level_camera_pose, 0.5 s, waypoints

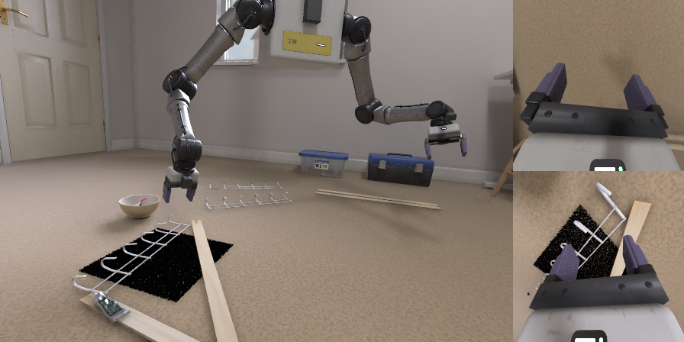R -255 284 894, -23 96 17, 79 9 60, 72. L 696 100 979, -5 85 -52, -86 23 45, 94. Base. Camera 412, 1 20 98, 100 -5 0
R436571474477596517579509560072 L674525495495585448414523545094 B500500500

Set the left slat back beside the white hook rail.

R456583458499600500595501532066
